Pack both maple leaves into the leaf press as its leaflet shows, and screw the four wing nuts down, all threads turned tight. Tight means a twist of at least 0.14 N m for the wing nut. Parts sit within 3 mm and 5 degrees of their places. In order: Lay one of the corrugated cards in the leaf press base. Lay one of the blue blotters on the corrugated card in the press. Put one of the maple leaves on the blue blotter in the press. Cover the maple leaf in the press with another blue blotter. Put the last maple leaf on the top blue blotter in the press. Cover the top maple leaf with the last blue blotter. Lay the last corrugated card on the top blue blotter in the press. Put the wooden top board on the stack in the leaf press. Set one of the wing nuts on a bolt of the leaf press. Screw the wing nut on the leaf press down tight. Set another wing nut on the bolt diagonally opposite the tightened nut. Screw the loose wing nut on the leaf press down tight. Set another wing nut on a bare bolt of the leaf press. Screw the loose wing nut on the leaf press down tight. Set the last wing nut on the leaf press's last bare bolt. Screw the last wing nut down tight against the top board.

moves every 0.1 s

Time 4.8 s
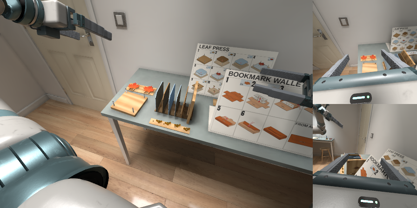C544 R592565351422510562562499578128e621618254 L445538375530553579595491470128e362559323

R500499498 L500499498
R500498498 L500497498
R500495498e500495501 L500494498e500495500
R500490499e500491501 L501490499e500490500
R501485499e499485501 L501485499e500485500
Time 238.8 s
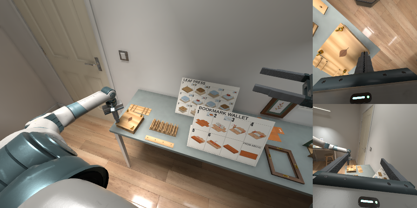C544 R592565351422510562562499578128e621618254 L428693401500600500414500450002e386609328

L500498499501567500500
L500498499500567500500
L500498499500567500500
L501498499500566500500
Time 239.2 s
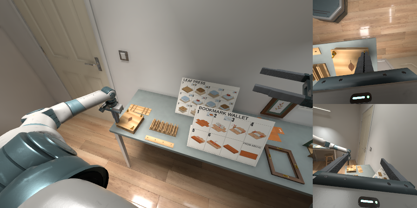C544 R592565351422510562562499578128e621618254 L428693401500600500408500539002e384604331

L501498499501566500500
L501498499501567500500
L501498499501567500500
L501498499500567500500
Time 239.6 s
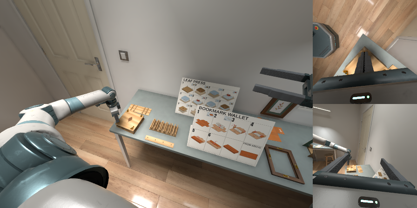C544 R592565351422510562562499578128e621618254 L428693401500600500466500594002e383600333

L501499499500567499500
L501499499500567499500
L501499499501567499500
L501499499501567499500
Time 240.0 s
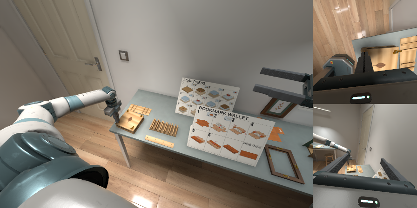C544 R592565351422510562562499578128e621618254 L428693401500600500546500589002e383597334

L501499499500566499500
L501499499500566500500
L501499498500567500500
L501499498500567499500
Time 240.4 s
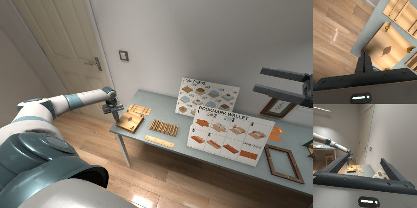C544 R592565351422510562562499578128e621618254 L428693401500600500596500527002e383595336

L501499498500563499500
L500499498500544500500
L500499498500522500500
hold
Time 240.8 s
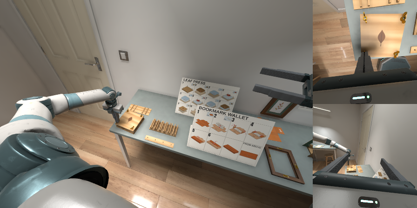C544 R592565351422510562562499578128e621618254 L428693401500600500595500470002e382593336

hold
hold
L501499499500500500538
hold
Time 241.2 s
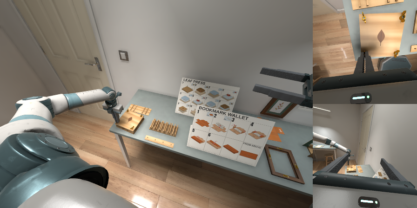C544 R592565351422510562562499578128e621618254 L428693401500600500595500469020e382593336

L500498499
hold
L500498499500497500500
L500498498500478500500
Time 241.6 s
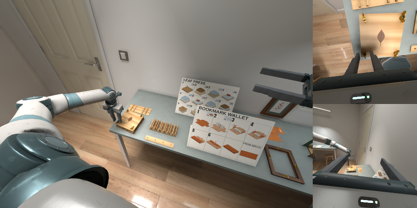C544 R592565351422510562562499578128e621618253 L428693401500600500595500469040e382593336

L500498498500456500500
L500498499500440500500
L500499499500435500500
L500498499500433500500
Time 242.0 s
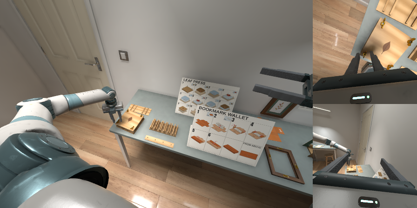C544 R592565351422510562562499578128e621618254 L428693401500600500595500531040e382595335

L500499498500433500500
L501499498500433500500
L501499499500433500500
L500499499500434500500
